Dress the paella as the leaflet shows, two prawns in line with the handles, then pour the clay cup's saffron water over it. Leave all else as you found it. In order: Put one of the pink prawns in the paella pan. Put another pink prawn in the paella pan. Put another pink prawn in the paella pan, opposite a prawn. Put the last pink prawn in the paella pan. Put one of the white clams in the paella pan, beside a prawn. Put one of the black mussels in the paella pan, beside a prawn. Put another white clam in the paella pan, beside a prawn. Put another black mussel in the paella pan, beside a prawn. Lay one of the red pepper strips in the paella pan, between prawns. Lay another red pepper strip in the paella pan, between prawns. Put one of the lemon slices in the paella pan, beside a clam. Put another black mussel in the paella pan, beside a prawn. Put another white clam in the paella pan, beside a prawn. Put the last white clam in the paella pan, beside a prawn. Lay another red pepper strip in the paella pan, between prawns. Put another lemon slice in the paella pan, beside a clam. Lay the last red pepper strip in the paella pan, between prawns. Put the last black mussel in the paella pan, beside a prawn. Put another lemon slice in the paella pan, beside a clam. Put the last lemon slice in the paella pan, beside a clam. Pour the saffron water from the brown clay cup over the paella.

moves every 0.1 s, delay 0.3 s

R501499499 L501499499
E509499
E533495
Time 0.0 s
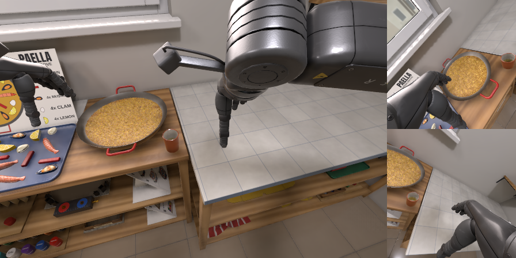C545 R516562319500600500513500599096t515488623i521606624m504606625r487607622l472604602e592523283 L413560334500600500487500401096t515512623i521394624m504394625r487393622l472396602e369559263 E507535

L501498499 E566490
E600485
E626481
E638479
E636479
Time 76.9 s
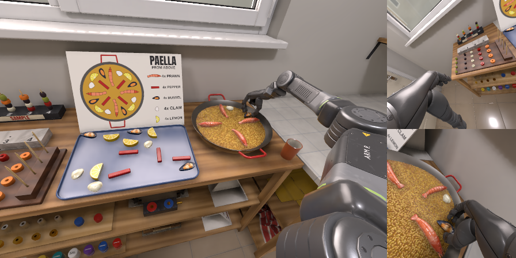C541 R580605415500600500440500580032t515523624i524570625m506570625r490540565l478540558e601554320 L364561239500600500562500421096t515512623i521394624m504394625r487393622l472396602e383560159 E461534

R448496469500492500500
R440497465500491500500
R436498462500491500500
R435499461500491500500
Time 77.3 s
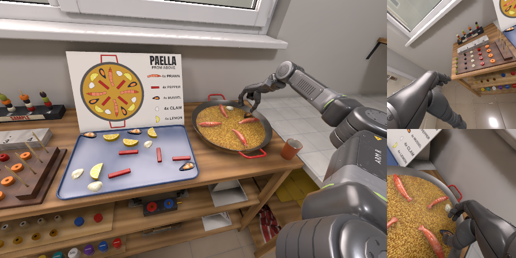C541 R568599409500600500436500577042t515518624i524575625m506575625r490540566l479539559e605554316 L364561239500600500562500421096t515512623i521394624m504394625r487393622l472396602e383560159 E461534

R435499461500490501500
R435498461499490501500
R436499462499490501500
R435499462500490500500e484491515
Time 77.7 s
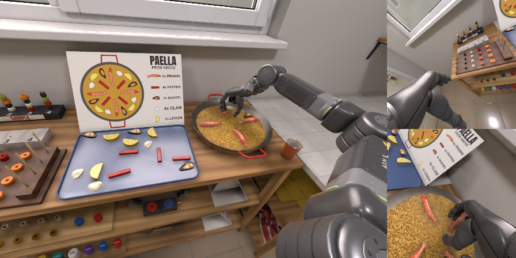C541 R544598395501600500427500569042t515518624i524576625m506575625r490540566l479539559e606555316 L364561239500600500562500421096t515512623i521394624m504394625r487393622l472396602e383560159 E461534

R435499462500490500500e480488517 Le500500499
R436498462500490500500
R437499462500491500500
R435498462500491501500
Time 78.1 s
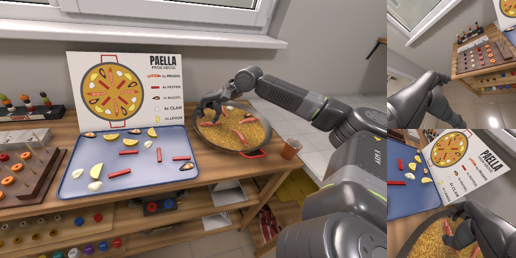C541 R519599381500600500419500558042t515518624i524576625m506575625r490540566l479539559e600553321 L364561240500600500562500421096t515512623i521394624m504394625r487393622l472396602e383560159 E461534

R436499462500491501500e461487523
R436499461499490501500e457486522
R436498461500490501500e450485521
R436498461500490500500e447488519
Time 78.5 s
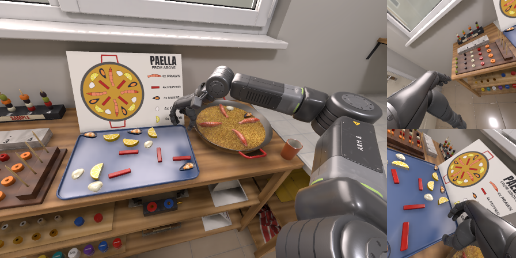C541 R494598366500600500412500548042t515518624i524576625m506575625r490540566l479539559e587548330 L364561239500600500562500421096t515512623i521394624m504394625r487393622l472396602e383560159 E461534

R436499462500490500500e444488516
R436499462500490501500e440492513
R437501462500491501500e438492508
R438507462500491501500e437499505
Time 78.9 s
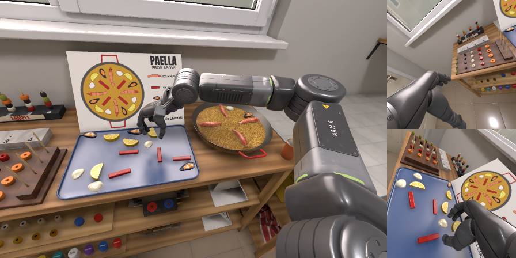C541 R469598352500600500407500536042t515518624i524576625m506575625r490540566l479539559e567543337 L364561240500600500562500421096t515512623i521394624m504394625r487393622l472396602e383560159 E461534

R437514462500491501500e433501500
R442521465500491501500
R449518470500492501500
R462513477500494501500
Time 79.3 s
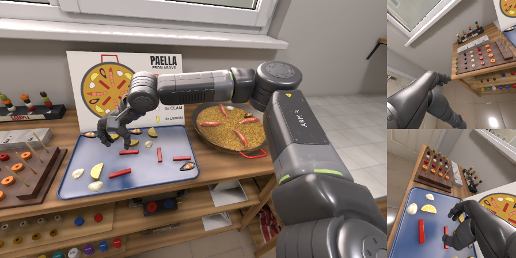C541 R444599337500600500403500524042t515518624i524576625m506575625r490540566l479539559e543541340 L364561239500600500562500421096t515512623i521394624m504394625r487393622l472396602e383561159 E461534

R476507485
R487501492501498501500
R495499497
hold
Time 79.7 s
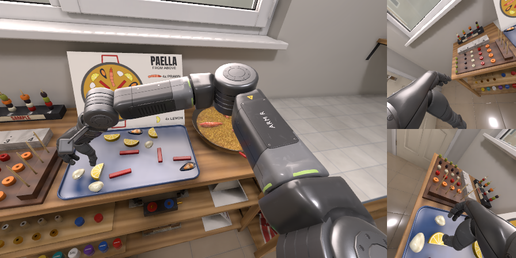C541 R426607326500600499401500514042t515518624i524576625m506575625r490540566l479539559e526545338 L364561239500600500562500421096t515512623i521394624m504394625r487393622l472396602e384560159 E461534

hold
hold
hold
R502499500
R503499500
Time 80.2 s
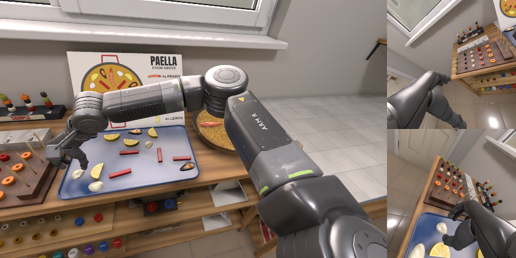C541 R423607325500600500401500513042t515518624i524576625m506575625r490540566l479539559e524545337 L364561240500600500562500421096t515512623i521394624m504394625r487393622l472396602e383560159 E461534

hold
hold
hold
R501505499501500506500t500503500i500497500m500497500
R502512497501500512500t500505500i499498500m500498500r500500499
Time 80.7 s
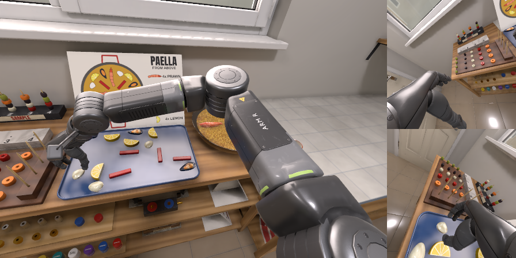C541 R424607325500600500401500513042t515518624i524576625m506575625r490540566l479539559e524545337 L364561239500600500562500421096t515512623i521394624m504394625r487393622l472396602e383560159 E461534

R503518497501500514500t501509499i499496500m500496499r500500497l500500498e516518506
R503518498501500513500t500503500i500496500m500497500r501500500l500499500e513519505
R502514499t500504500i500495500m500495500r500500501l500500501e508515503
R502509498i500495500e503510501
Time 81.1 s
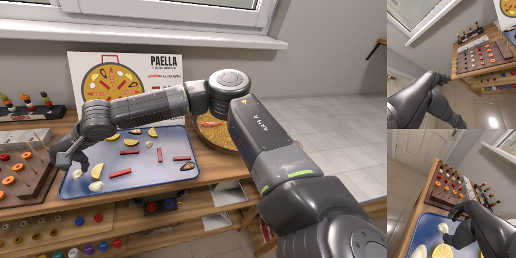C541 R423611325488599501402488513035t515523624i523573625m506572625r490540565l479539559e528549339 L364561239500600500562500421096t515512623i521394624m504394625r487393622l472396602e383560159 E461534

R501502500t500504500i500495500m500495500
Rt500504500i500495500m500495500
Rt500504500i500495500m500495500
Rt499500500i500499500m500499500
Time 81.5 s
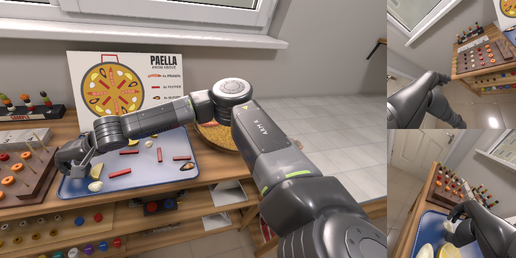C541 R423615324482598502403482513025t515527624i523567625m506567625r490540566l479539560e530553340 L364561239500600500562500421096t515512623i521394624m504394625r487393622l472396602e383560159 E461534

Rt500505499i500498499m500499499r500500499l500500499
Rt501509497i499496498m500497498r500500497l501500497
hold
Rt501509498i499495499m500496499r500500497l501501497
